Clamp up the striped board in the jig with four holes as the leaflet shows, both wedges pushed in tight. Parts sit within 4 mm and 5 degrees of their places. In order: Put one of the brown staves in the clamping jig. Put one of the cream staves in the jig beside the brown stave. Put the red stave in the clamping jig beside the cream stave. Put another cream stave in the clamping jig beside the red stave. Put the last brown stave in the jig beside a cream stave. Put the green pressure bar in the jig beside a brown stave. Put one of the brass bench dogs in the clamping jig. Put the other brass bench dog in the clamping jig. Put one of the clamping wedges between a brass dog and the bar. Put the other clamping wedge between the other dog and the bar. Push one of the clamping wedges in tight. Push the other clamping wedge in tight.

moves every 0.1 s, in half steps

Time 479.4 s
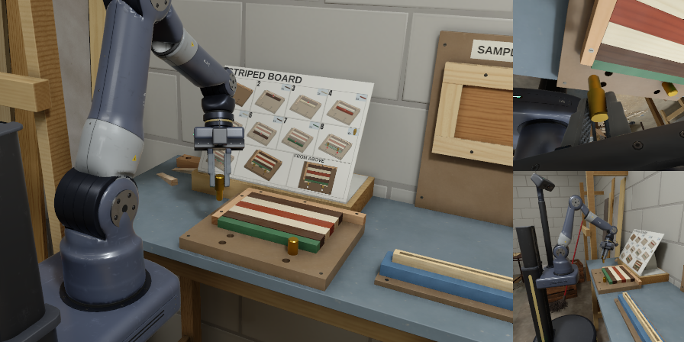C522 R478622518502588452600501507021e444517489

R539540414497554500500
R528560439494548497500
R515546468494528497500
R505516488499510499500
hold
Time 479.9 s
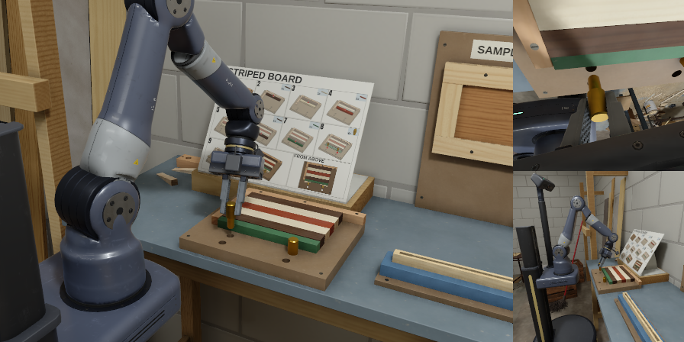C522 R483631507489587451598500479021e454520489

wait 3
R500500500
R500502500
hold
R500498500
R500498500
hold
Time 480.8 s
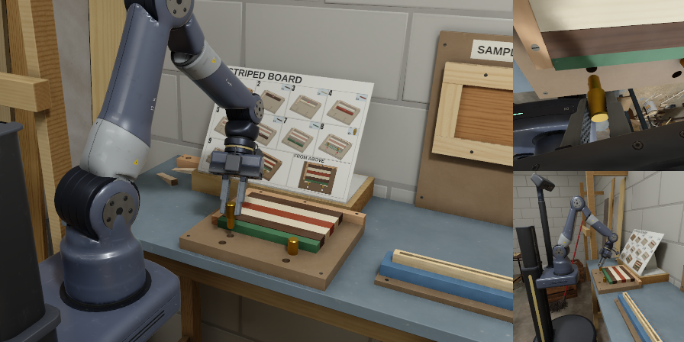C522 R483632507489587451598500479021e454520489

R500504500
R500512503500498500500
R502518504
R501520501501498499500
R501520499
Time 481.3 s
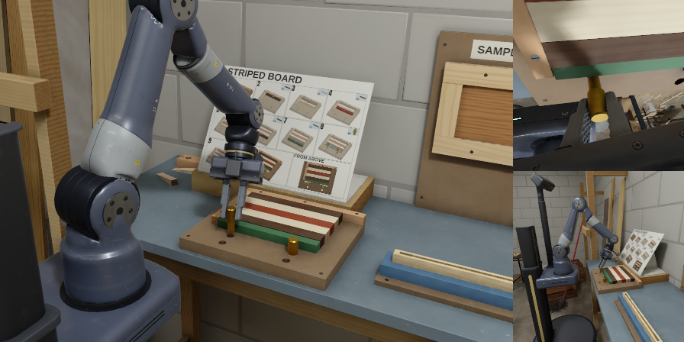C522 R484635508490587451598500480021e455521491

R500524500
R500526500
R500538500
R501544499
R503500503500500500500
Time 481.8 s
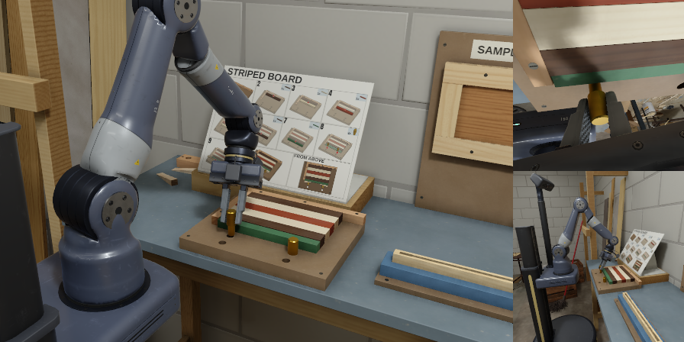C522 R484638508491587451598499480022e457523494

hold
R500492497
hold
hold
hold
R497498495497500500500
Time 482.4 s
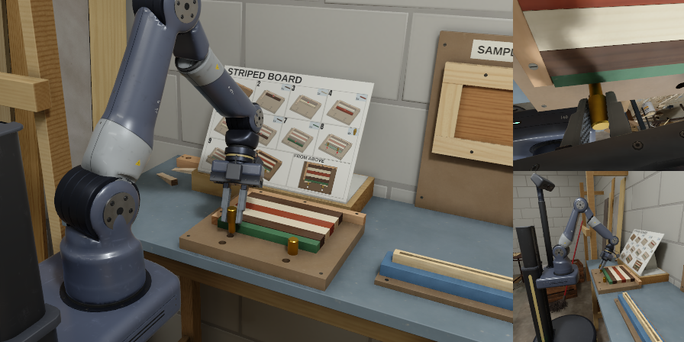C522 R484637508491586450598499480022e456522493

R494498489496500502500
R494498492496500502500
hold
hold
hold
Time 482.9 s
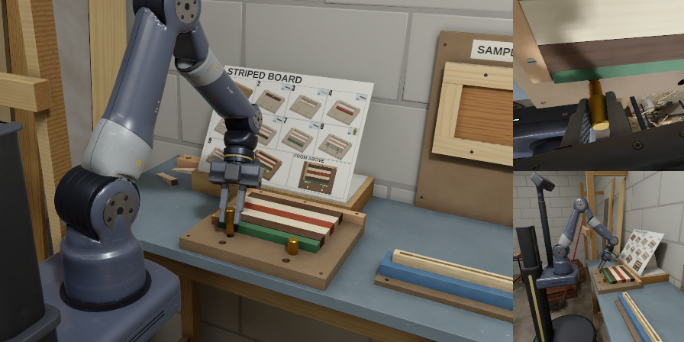C522 R483637507490585448598500480022e456523494

R501510499
R500520500
R500526500
R500526500
R500516497
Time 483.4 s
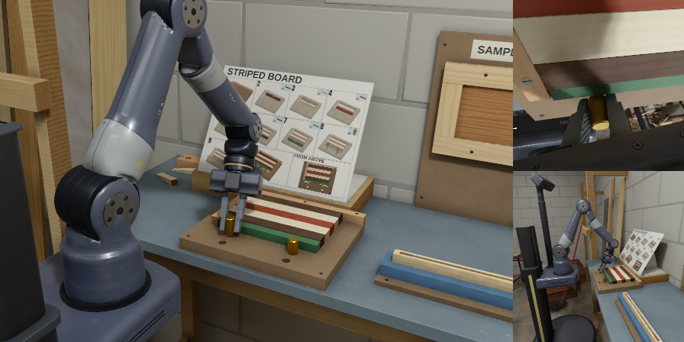C522 R483642507490585448598500480022e459525497

R500506497
hold
R500498500
R500498500500500500512
hold
hold
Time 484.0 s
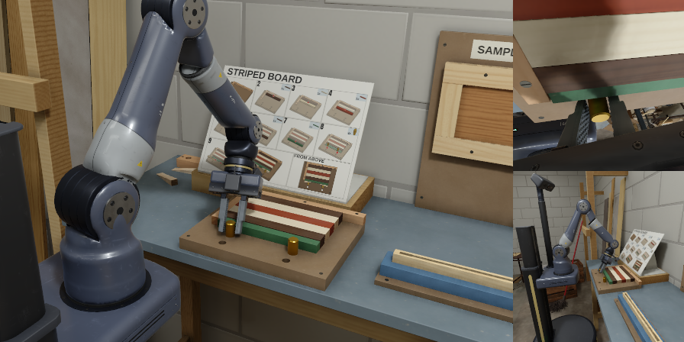C522 R483643507490585448598500480031e459525497

hold
hold
hold
R497466500500498500500
R493436510501494501503
R476440545504482501500
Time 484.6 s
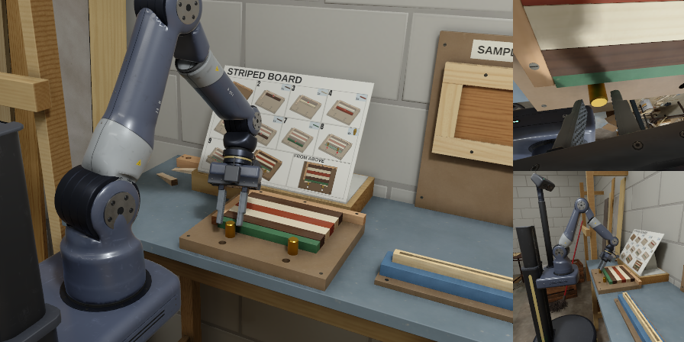C522 R483636508491585448598500482037e455522494

R459462582506466500500
R450480600507458501500
R448488606507458501500
R447490611506458503500
R446492608506462503500
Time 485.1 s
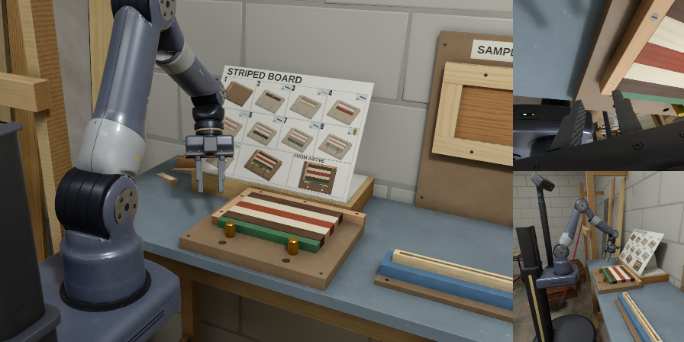C522 R469630534508588453598501518037e444523501

R444494611509466502500
R442494609507472501500
R442494609506476503500
R444494608506478503500
R442494609504480501500
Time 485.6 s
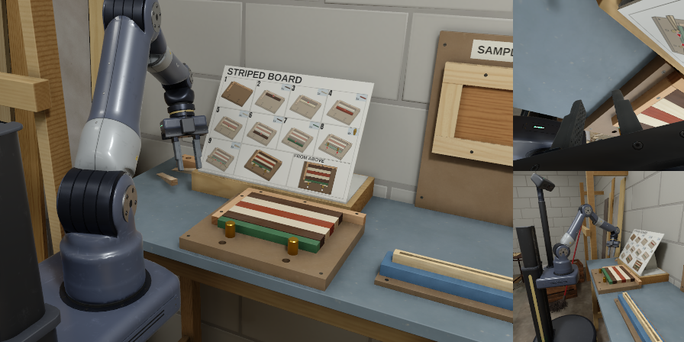C522 R453628565518590461590500544037e435531515

R442496607504484501500
R441498608504486501500
R444496605504488501500
R443496602501488501500
R453496589501490501500
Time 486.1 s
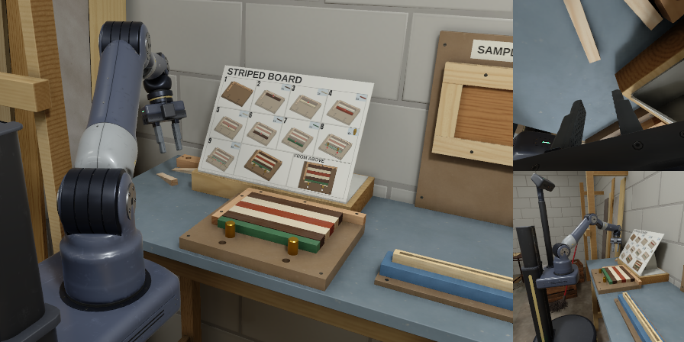C522 R437627594523591466583500555037e427549532

R472498553
R494498516
R501496499
hold
hold
R503498497
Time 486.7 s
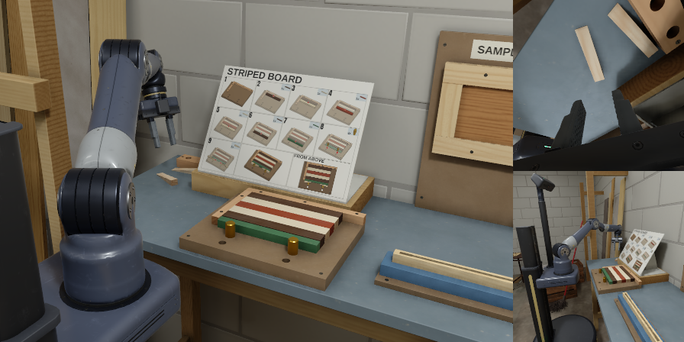C522 R433627601523592467582500557037e425557537

R504498496
hold
hold
hold
R509532487500500500496
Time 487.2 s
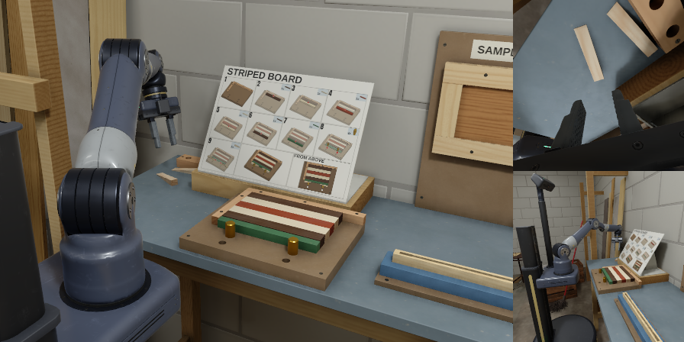C522 R433627600523592467582500557036e425556537

R516566476
R517580475
R515574481503498500500
R511564485
R505552491
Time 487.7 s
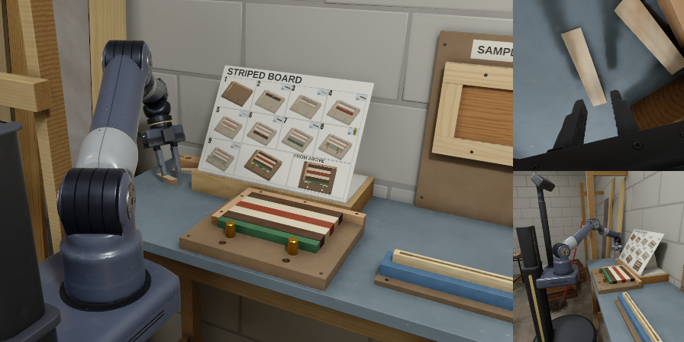C522 R437646596524592468582499558033e427557537

R503534494
R501516496
R501502499
hold
R500498497500500500468
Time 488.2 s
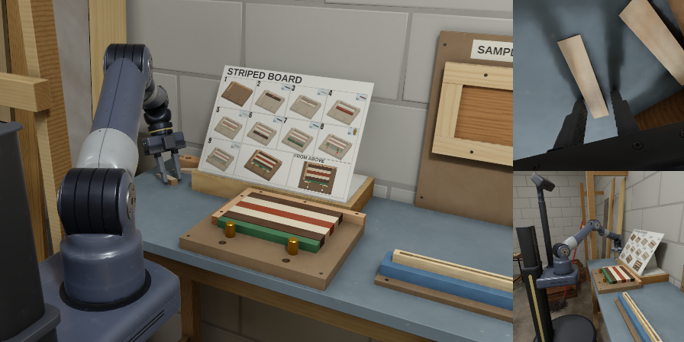C522 R437651596524592468582499558032e427559538

R500498497
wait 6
R500498497
hold
hold
R503462494501500501500
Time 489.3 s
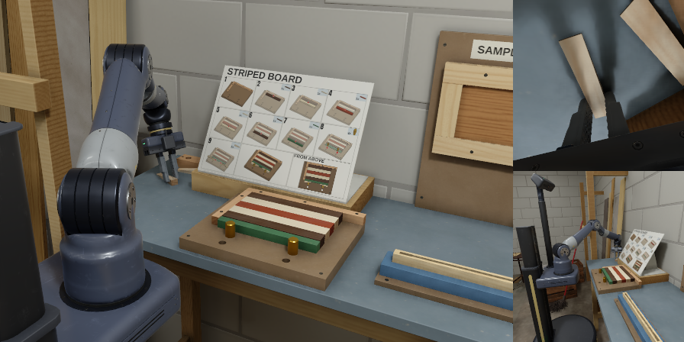C522 R437650595524592468582499558019e426559538

R509428487506502503500
R529426462520508507500
R549450436533514511500
R564460420542518513500
R568468416543518515500
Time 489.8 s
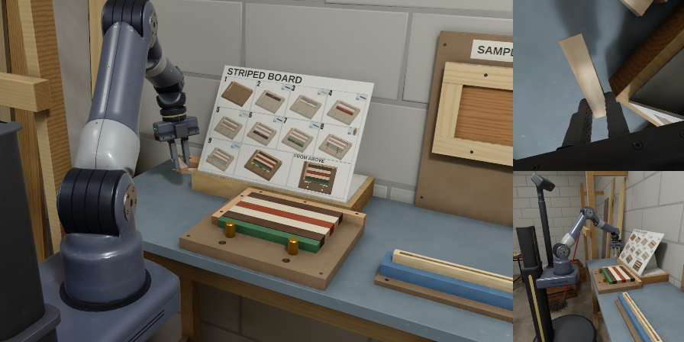C522 R448635582513599491588493548019e434534519

R567470413545518516500
R569468411546520517500
R570466413545520516500
R572468414546520514500
R573468412546520514500
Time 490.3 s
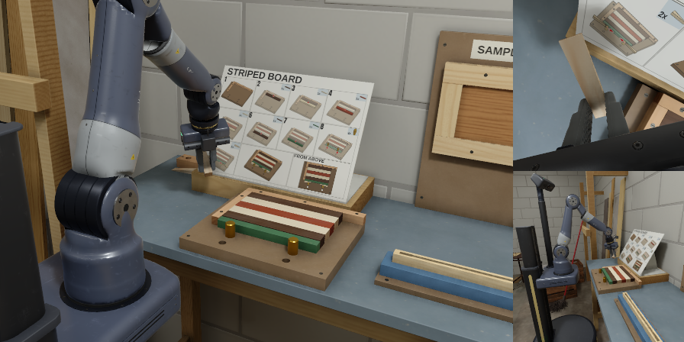C522 R468626559499594534596491527019e441516485

R572470414545520513500
R573476415544522510500
R578482416544524507500
R583490416543526506500
R586500416543530503500
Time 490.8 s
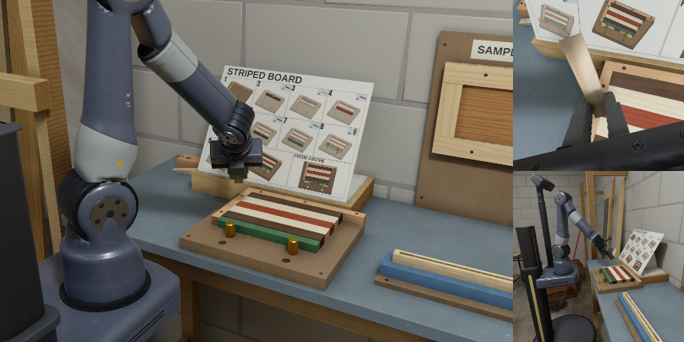C522 R487621538502575566600494505019e442512467

R587510417541532499500
R589516419538534496500
R592524418537536495500
R592528416538538494500
R587528417535536494500
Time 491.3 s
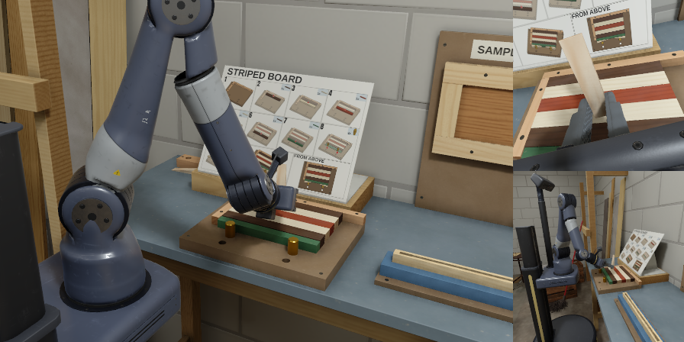C522 R513627513531544584594497467019e467519462

R581524425531534495500
R551516452521522497500
R517506483
hold
hold
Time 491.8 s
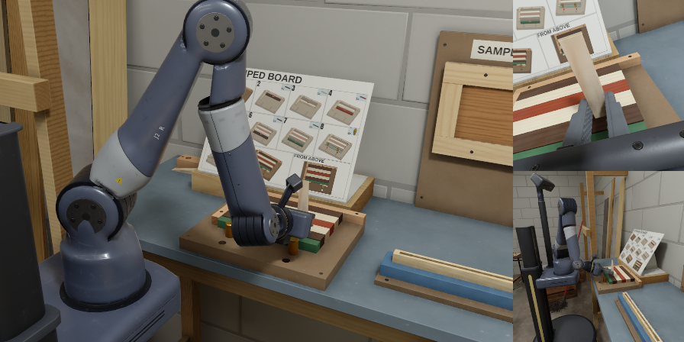C522 R522630504542533584589500455019e482527455

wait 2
R499500501
R497500503
R497500503
R497500503
R499500501
hold
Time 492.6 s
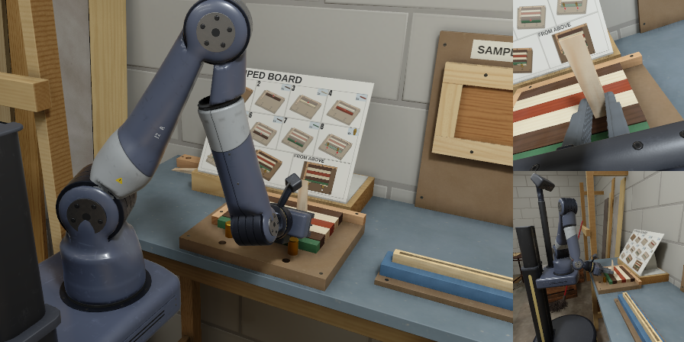C522 R522630505542533584589500455019e482528456

R500504500
R499522501500502500500
R500536503501502499531
R500526503
R500510500
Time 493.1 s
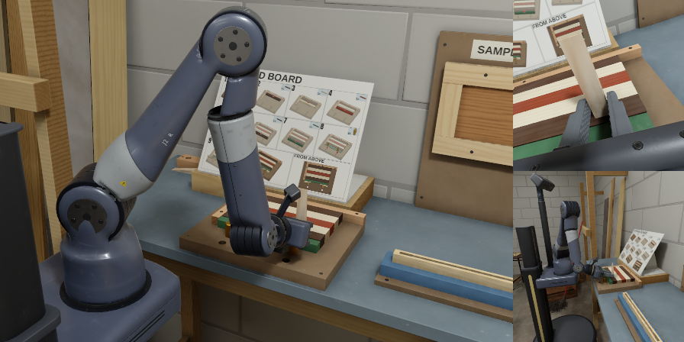C522 R522636506543533584589500454024e488532456

R499500499
hold
hold
R499498501499496501500
R500496503495476503500
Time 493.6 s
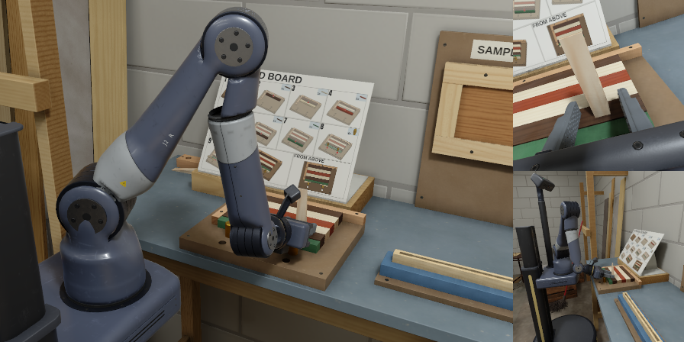C522 R522636506542533585590500455050e488532456

R500496503489456503500
R499498499486450504500
R499498499485448502500
R499498499484446499500
R497500500484446499500
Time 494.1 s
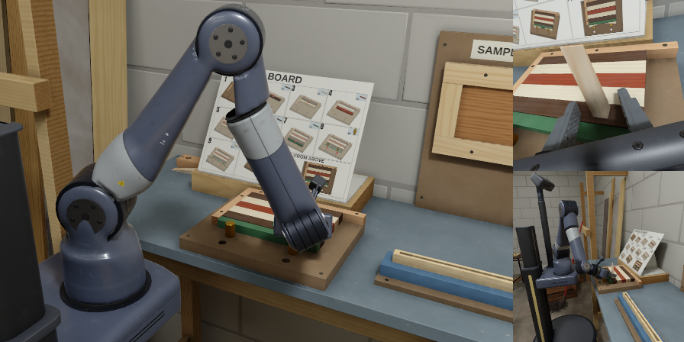C522 R522635506501545589600499499050e487531454

R496500499486448498500
R497500497486448498500
R499500499486446495500
R500502500487446494500
R497502500488448492500
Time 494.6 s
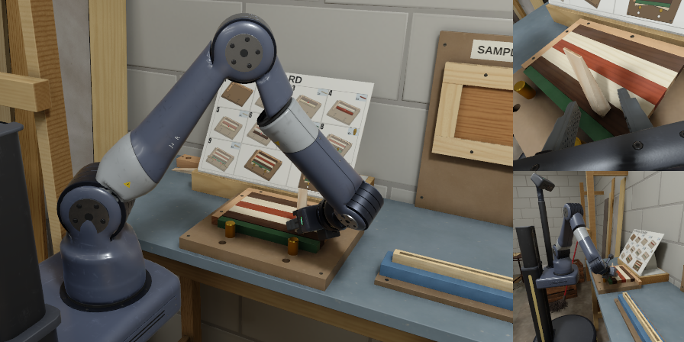C522 R522635505465556575590499543050e491536460

R497504500488448492500
R499502499488448489500
R500504500489448488500
R500504500491448489500
R500504500492454491500
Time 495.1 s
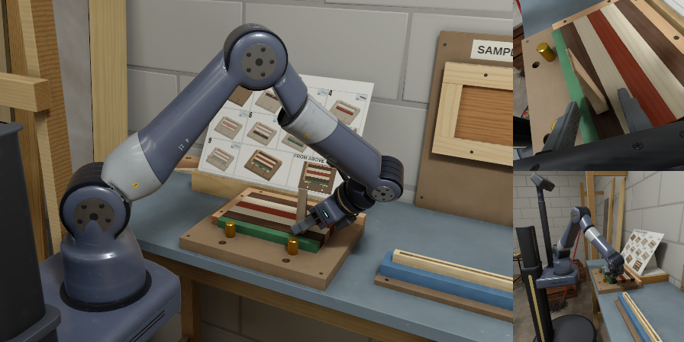C522 R522637505439568541555499583050e495540469

R500502500495472493500
R499500499
hold
hold
hold
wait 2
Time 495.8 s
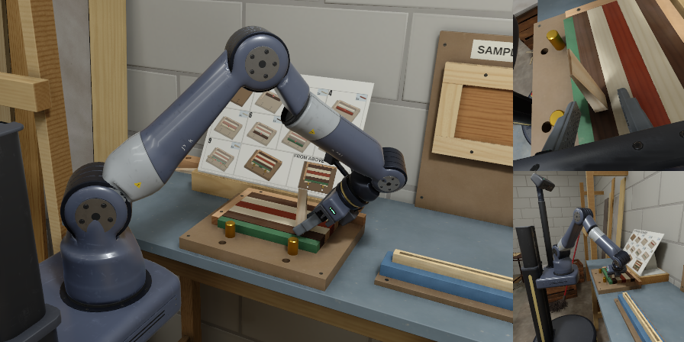C522 R522637505437570532544500590050e496541472

R497498497
hold
hold
hold
R497500500500502500500
R497502500499504499460
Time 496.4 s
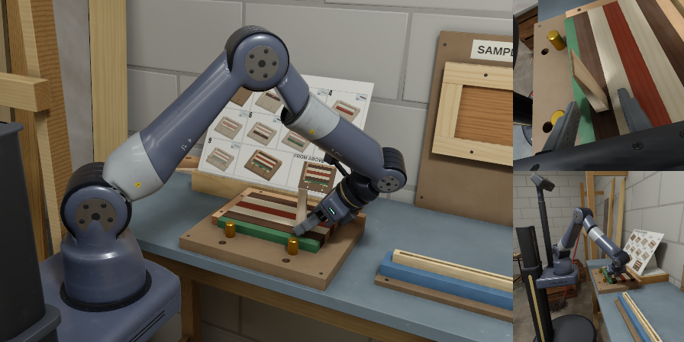C522 R522637505437570532545500589050e495541471

R499502499499504499460
R500500500500502500460
R500498500500500500461
hold
R497500500
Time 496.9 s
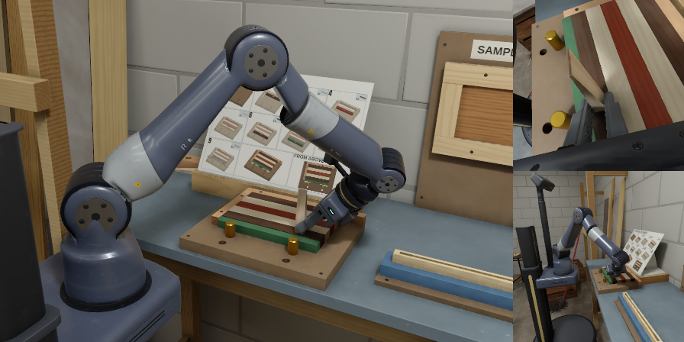C522 R522637505437571533546500589016e495541471

hold
hold
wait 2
R503474494494502492500
R506454487489502482500
R512468478480504469500
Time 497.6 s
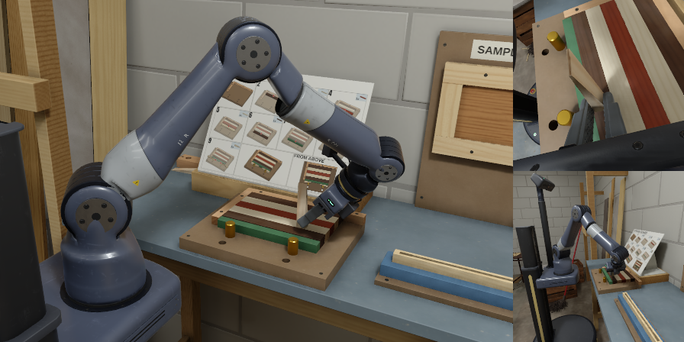C522 R523632503443576530547500588015e491536471

R517498472472506459500
R522510469469506454500
R524512468468504452500
R524510465466504451500
R522508466468506452500
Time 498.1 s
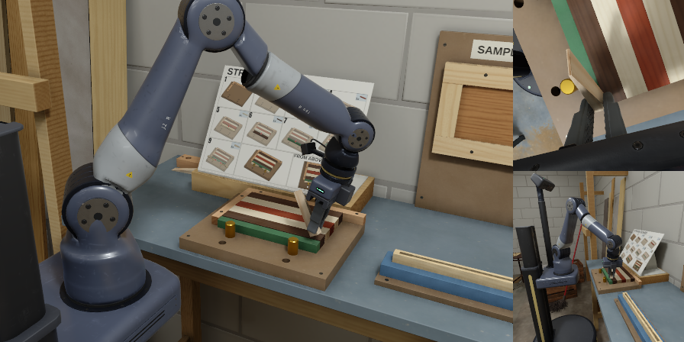C522 R529634495481598507552504585015e476525471

R524508468469506451500
R525506466468506452500
R524504465468506452500
R524504465468504452500
R524502465468504452500
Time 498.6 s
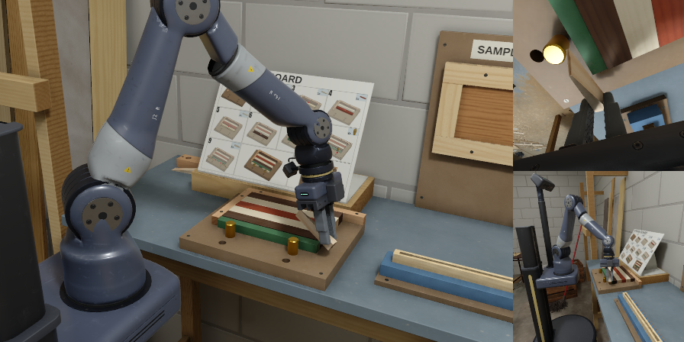C522 R535635486525594479558503581015e466520474

R522500466468506452500
R521498468469506454500
R518496471472504459500
R513496482483502474500
R505498494
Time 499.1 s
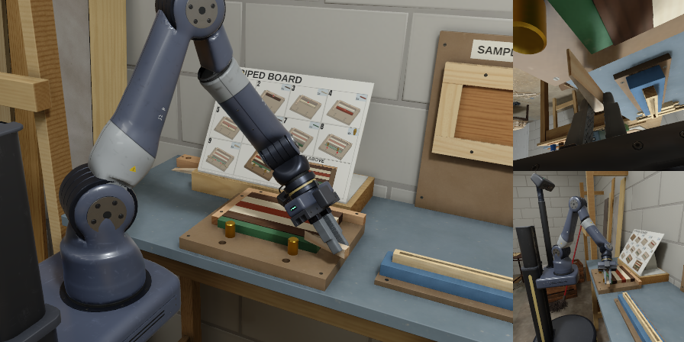C522 R540635479555572457562500579015e468523480

hold
hold
R500522500499502501500
R500540500496502504500
R492534506
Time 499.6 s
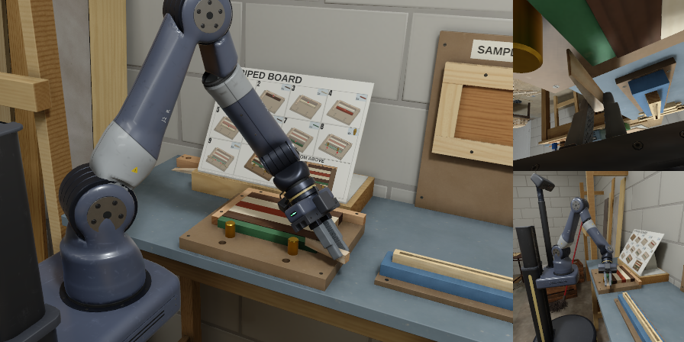C522 R541640479554571455562501578015e472525483

R481518512
R473506516
R474502514499500499511
R485500508
hold
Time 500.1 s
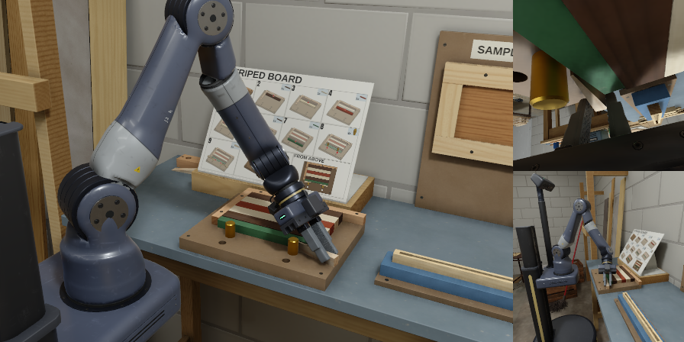C522 R535642483555571455562502578026e471526486

R499500499
R501496499501500501500
R510476495505498507500
R518460489509496514500
R516472488517494526500
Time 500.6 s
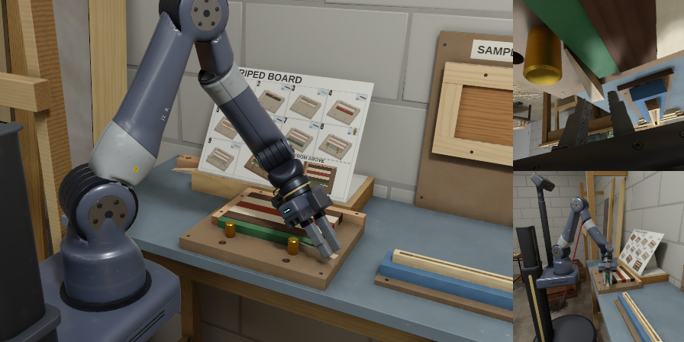C522 R537638482551575458561503579026e468523482

R514494491526492537474
R514504494531490544500
R512506495531488544500
R510506495531488544500
R510504495532488545500
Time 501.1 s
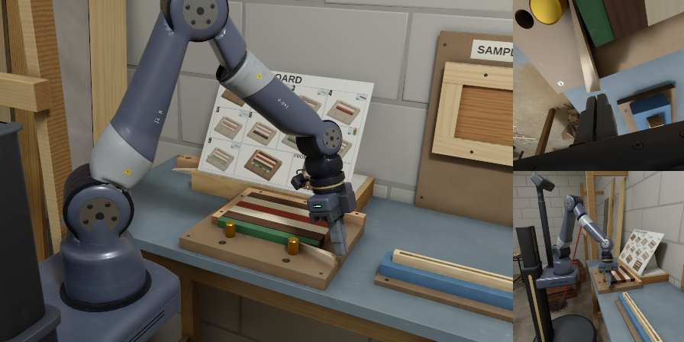C522 R541638480524595480554504584001e471522471

R508502497532488545500
R508504497531490541500
R505520497523492531500
R501534499514494518500
R499526501506498508500
